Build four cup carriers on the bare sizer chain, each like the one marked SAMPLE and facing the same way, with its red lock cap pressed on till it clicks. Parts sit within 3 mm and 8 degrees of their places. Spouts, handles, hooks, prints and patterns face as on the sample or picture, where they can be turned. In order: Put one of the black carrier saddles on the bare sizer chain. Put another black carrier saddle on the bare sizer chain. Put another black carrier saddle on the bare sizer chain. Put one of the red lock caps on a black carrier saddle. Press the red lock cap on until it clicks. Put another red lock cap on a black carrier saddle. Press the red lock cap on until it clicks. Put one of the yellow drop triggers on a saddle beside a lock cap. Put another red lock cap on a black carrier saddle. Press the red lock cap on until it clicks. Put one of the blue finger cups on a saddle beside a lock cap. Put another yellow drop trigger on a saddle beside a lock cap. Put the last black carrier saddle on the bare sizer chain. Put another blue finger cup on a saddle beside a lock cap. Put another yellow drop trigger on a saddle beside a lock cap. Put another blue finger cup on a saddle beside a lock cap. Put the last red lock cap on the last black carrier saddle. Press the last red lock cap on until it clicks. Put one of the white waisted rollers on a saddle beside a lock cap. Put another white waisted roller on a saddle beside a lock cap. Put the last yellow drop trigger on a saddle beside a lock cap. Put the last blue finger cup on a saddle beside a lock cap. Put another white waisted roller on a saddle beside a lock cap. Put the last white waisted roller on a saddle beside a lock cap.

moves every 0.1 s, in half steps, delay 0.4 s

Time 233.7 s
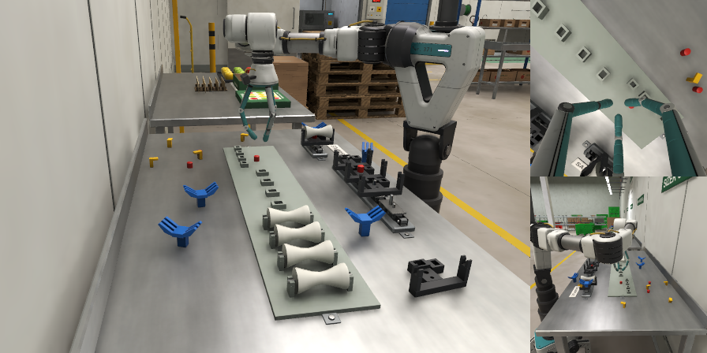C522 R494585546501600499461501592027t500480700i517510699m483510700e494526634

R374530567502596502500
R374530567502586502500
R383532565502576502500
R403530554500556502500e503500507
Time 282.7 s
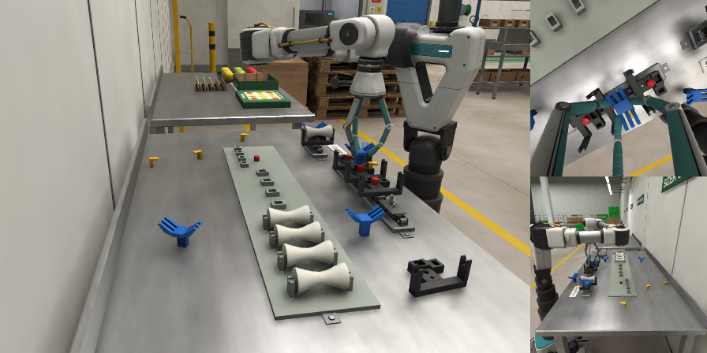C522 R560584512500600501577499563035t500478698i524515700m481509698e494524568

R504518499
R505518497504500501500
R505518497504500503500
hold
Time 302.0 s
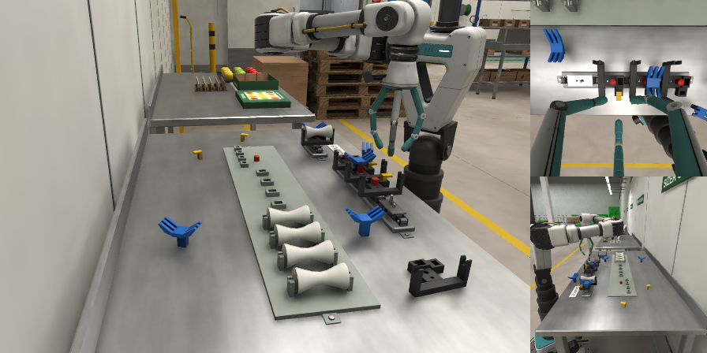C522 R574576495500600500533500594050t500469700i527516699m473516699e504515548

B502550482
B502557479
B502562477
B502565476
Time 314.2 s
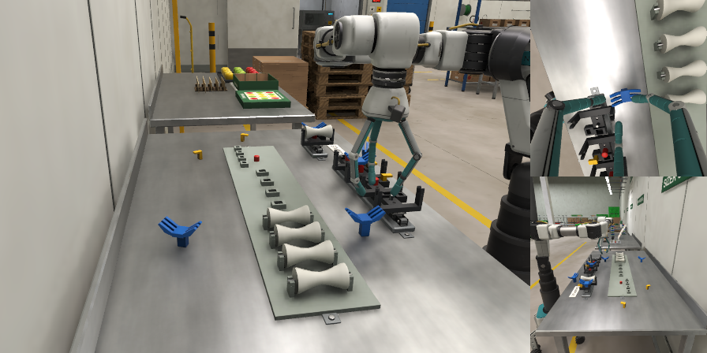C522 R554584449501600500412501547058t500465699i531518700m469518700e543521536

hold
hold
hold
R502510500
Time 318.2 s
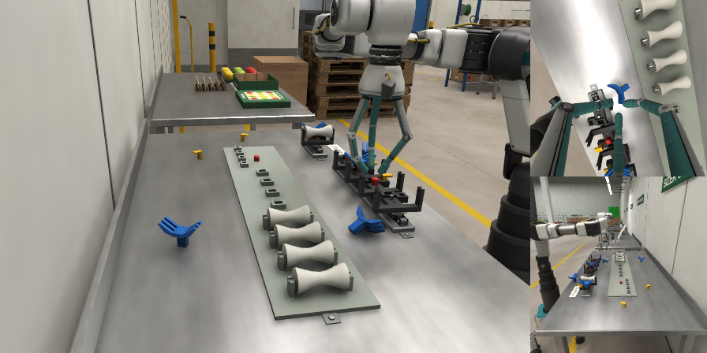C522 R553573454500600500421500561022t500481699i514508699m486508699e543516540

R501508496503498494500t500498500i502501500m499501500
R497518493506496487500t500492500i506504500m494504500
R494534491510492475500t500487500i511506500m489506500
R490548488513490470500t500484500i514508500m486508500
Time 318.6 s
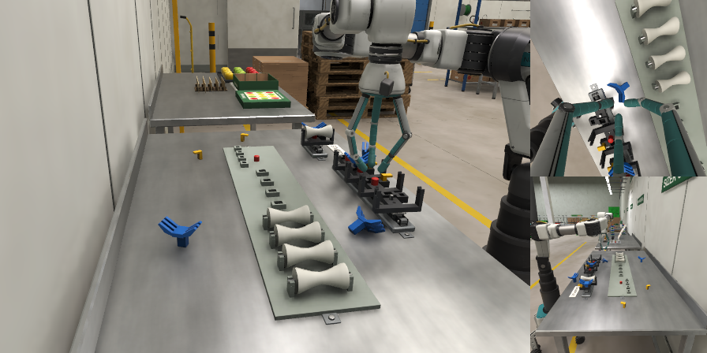C522 R553573454500600500423500564024t500482699i516509699m484509699e543516541

R492564486511490470500t500484500i515509500m485509500
R494578489511492473500t500484500i515509500m485509500
R497576493t500487500i512507500m487507500
R501562496504498490500m492504500
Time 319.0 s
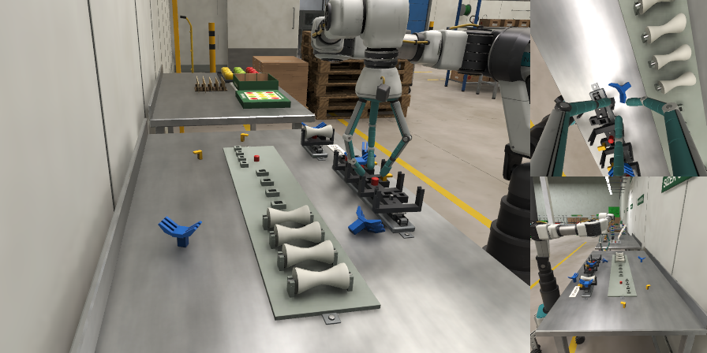C522 R552575453506600503422503562039t500474699i522513699m478513699e543518539

R502538498
hold
hold
hold
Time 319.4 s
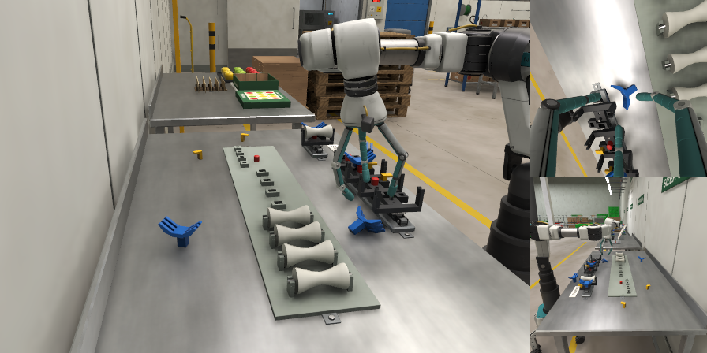C522 R552586452521597509420511559081t500453699i540523699m460524699e544525533

hold
hold
hold
R502510500t500501500i499499500m501499500
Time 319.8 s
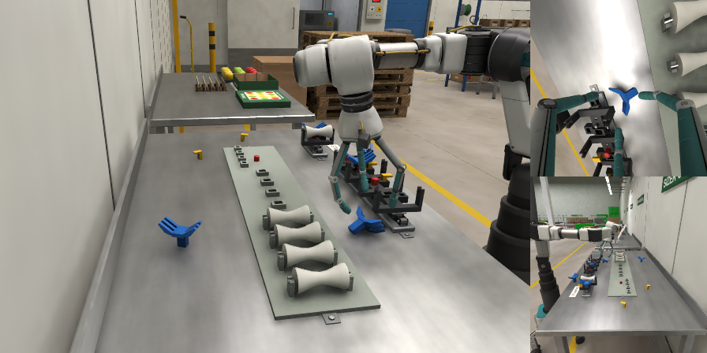C522 R552591452522597510420512559087t500450699i543525699m456525699e544528533

R502522500i500499500m501500500
R502532500
R502536498
R502536498i500501500
R504536499
R502534500
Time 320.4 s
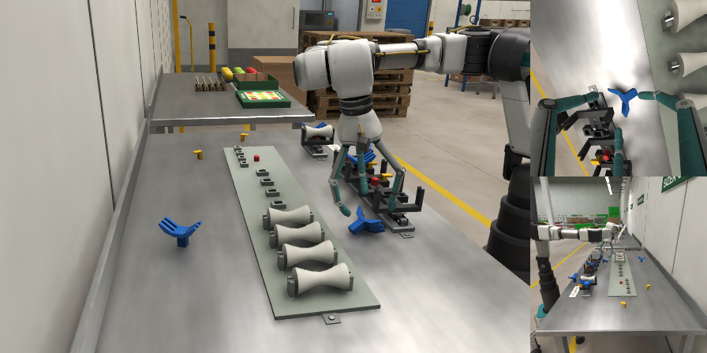C522 R552593452522597510420512559086t500451699i543524699m457525699e544529533

R502530500
R502524500
R502518500
hold
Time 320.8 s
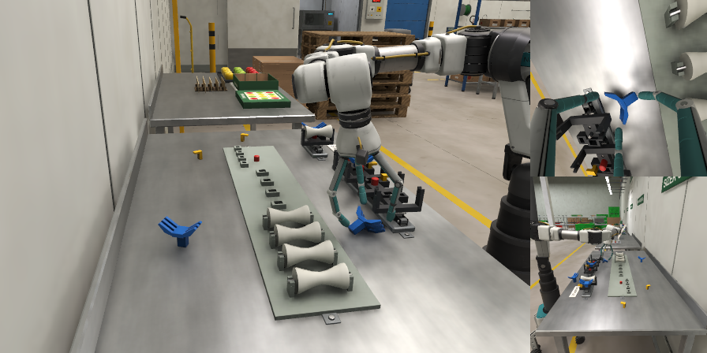C522 R552599452522597510420512559086t500451699i543525699m457525699e544532533

R504504499
hold
hold
hold
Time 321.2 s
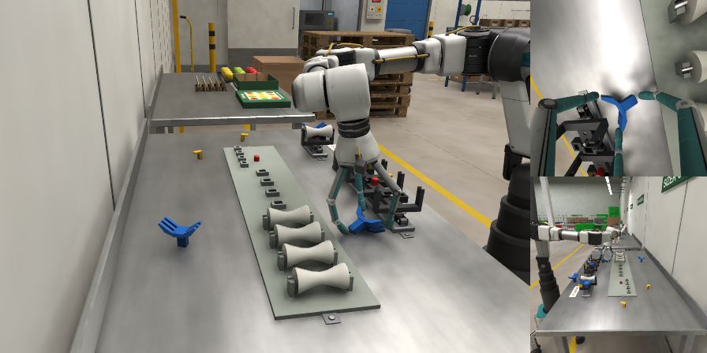C522 R552603452522597510420512559086t500451699i543525699m457525699e544534534

Rt500503500i498498500m502498500
Rt500508500i493495500m507496500
Rt500502500i498498500m502498500
R502498500t500506499i492495499m508495499
R502498498t500508499i489494499m511494499
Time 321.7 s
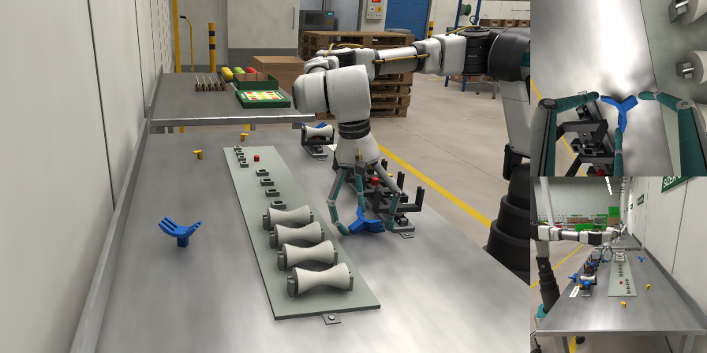C522 R552603452522597510420512559086t500451699i542525699m457525699e544534534

R500496490
R500494480t500509500i489493499m511494499
R497492471t500508499
R498494465i488493498
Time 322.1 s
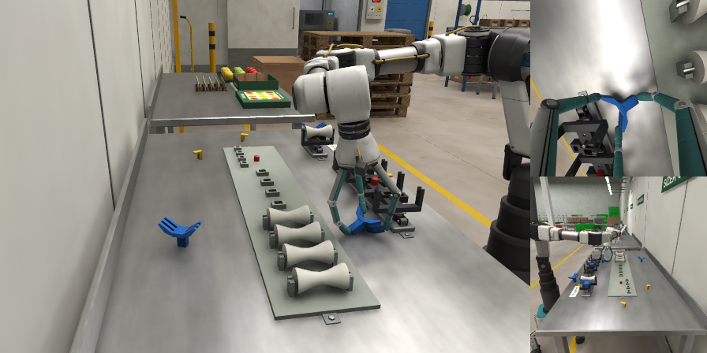C522 R552604452522597510420512559076t500456699i538522699m461522699e544534534

R498496465
R498500467i488492498m508498499
Ri490489498m499504500
R500500488t500506499i491488498m498505500
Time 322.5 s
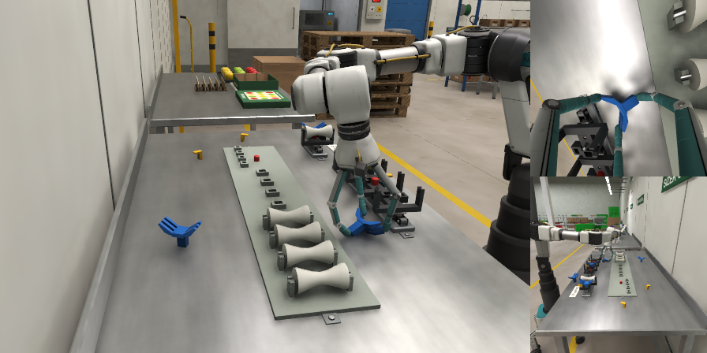C522 R551603449522597510420512559074t500458699i538522699m462521699e544534531

hold
Ri492487499m500504501
hold
Rt500505500i493487499
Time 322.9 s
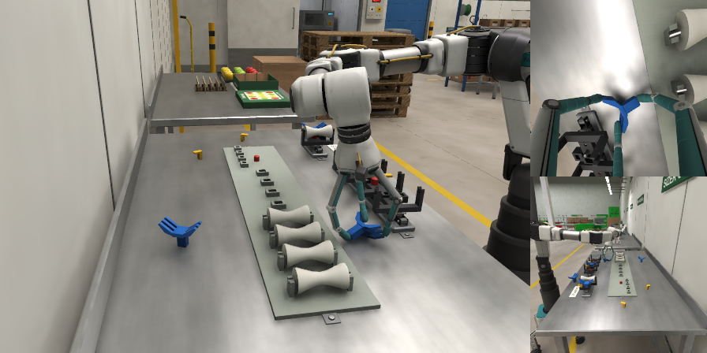C522 R550603444522597510420512559066t500460699i536524699m470516698e545534526

hold
Ri491488498m499503500
hold
R502498500
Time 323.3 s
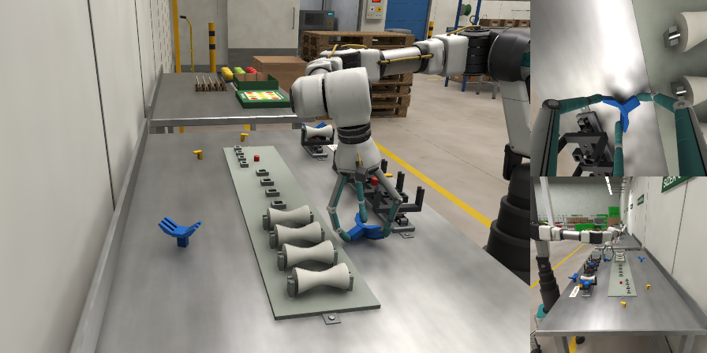C522 R550603444522597510420512559067t500460699i538522699m470518699e546534526

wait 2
Rt500503499i495495499m499502500
Rt500501500i500500501m500501500
Rt500499500i501500500m499501500
Rt500498500i501500500m498501500
Rt500497500i502500499m497502500
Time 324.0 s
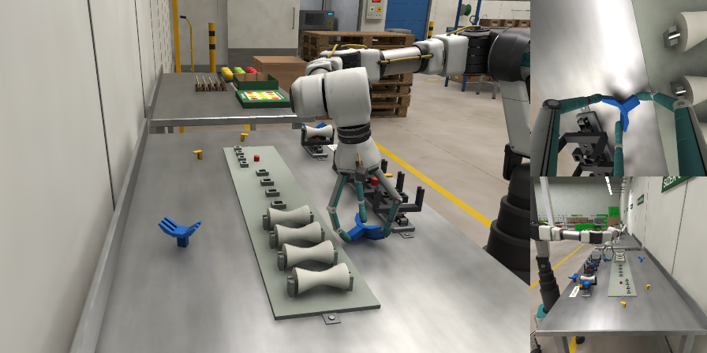C522 R550603444522597510420512559067t500459699i539521699m470518699e546534526

Rt500497500i502501500m497502500
Rt500492501i507504500m488507501
Ri506504500m488507501
Rt500495500i506505500
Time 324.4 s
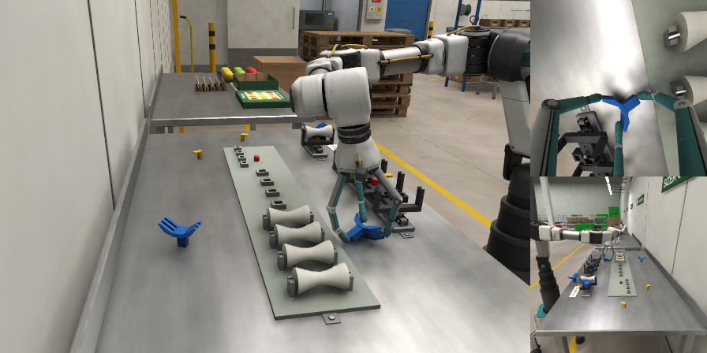C522 R550603444522597510420512559070t500457699i541523700m470518699e546534526

Ri505504500m496502500
R502492500i504504500
R502478500i504504500
R502458500
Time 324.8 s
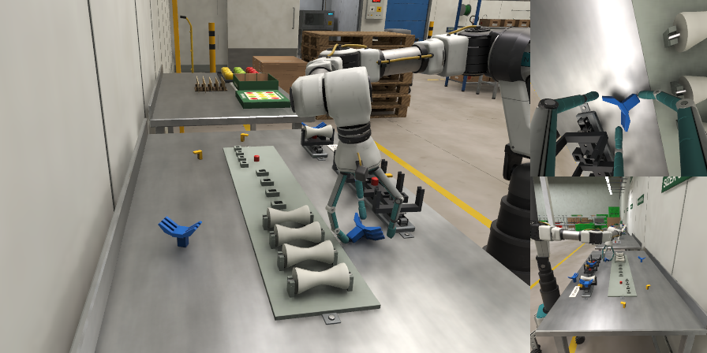C522 R550603444522597510420512559088t500449700i545525699m458525700e546534526

R502440498i499499500
R502422502i496497500
R501406506
R491408527502504502500i497498500
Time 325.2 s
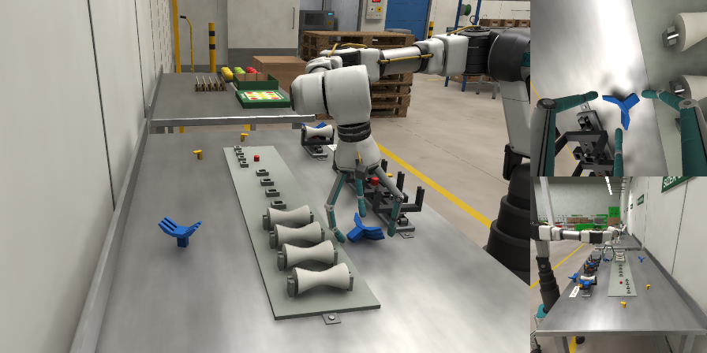C522 R550602444522597510420512559093t500449699i549529699m456526700e545533526

R479424559504510503500
R465450595503518505500
R452470626505526505500
R447484643505532507500
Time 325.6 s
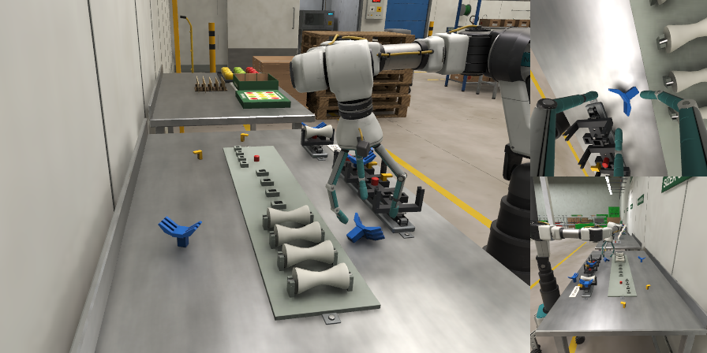C522 R550590445522597510420512559091t500449699i546527699m456526700e545529526

R444492648507536507500e498492640
R443498650506540509500e507492645
R443500650506544509500
R443500650506546509500
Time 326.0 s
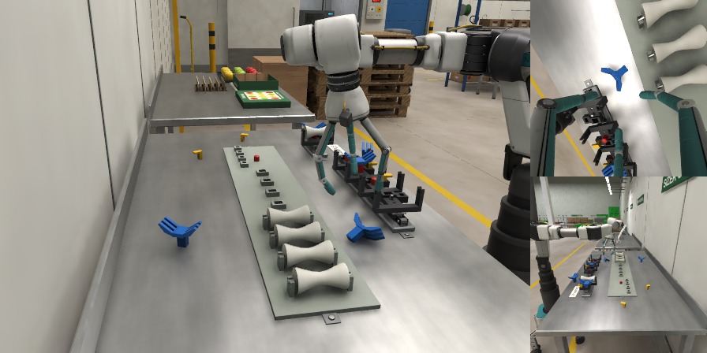C522 R544582459520597509426509567090t500449699i545526699m456526700e543524537

R445502651506548509500
R445502651506550509500
R445504651506552509500
R443504652506554509500
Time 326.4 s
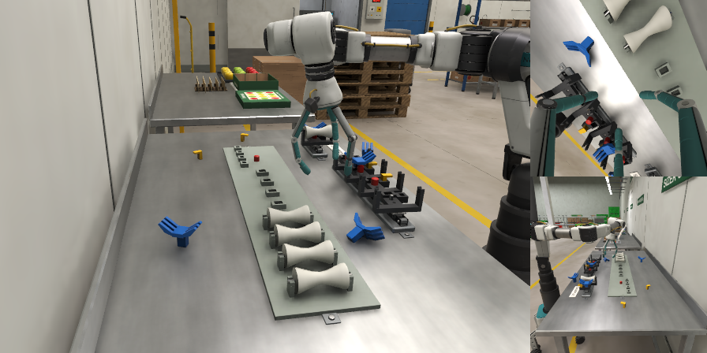C522 R534582483518598508442504581090t500449699i545526699m456526700e543523560

R443506652506556511500
R443508650506556511500
R443508650506556511500
R443510650504556511500
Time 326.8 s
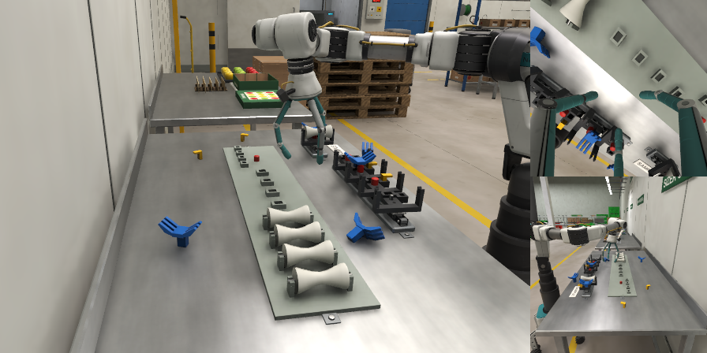C522 R525583506515599506466499594090t500449699i545526699m456526700e549523580

R443510650504556511500
R443512650503556509500
R445512651503554509500
R443514650503554509500
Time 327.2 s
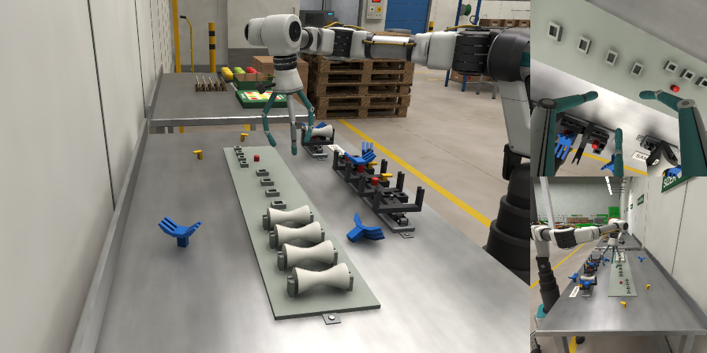C522 R515585530511599505496496600090t500449699i545526699m456526700e557524597

R443514650503552509500
R443516650501550508500
R445518651501548508500
R445518651501546508500
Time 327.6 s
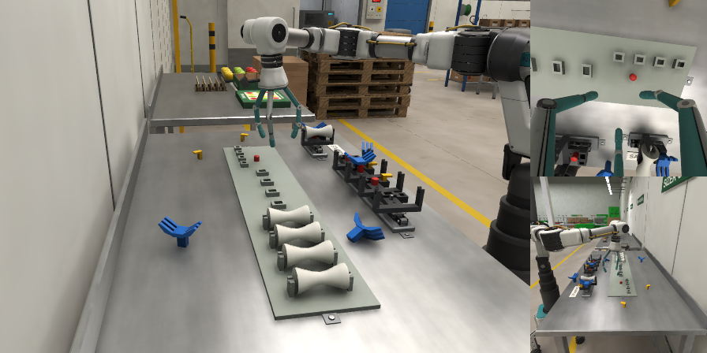C522 R506587553508600503526495596090t500449699i545526699m456526700e565524609

R445518651501542508500
R443518650501538508500
R444518648501534506500
R450518633501530506500e486500489
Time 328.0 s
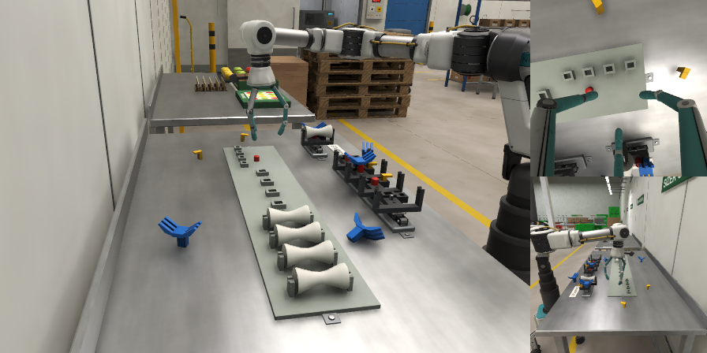C522 R496590576505600501551496586090t500449699i545526699m456526700e572524616

R461514607499522504500e481498482
R475508573501514504500
R489502541502508502500
R497498518
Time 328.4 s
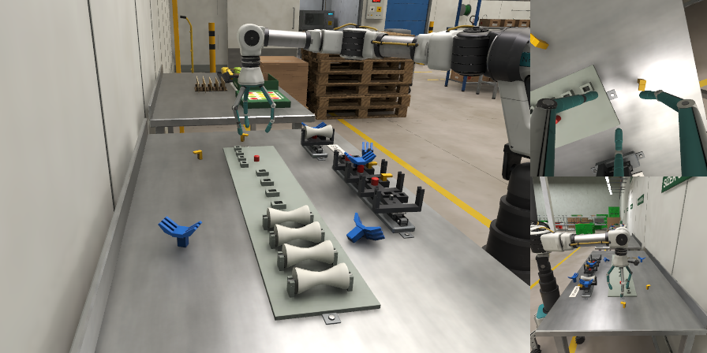C522 R486594600502600500568498573090t500449699i545526699m456526700e574525618

hold
hold
hold
hold
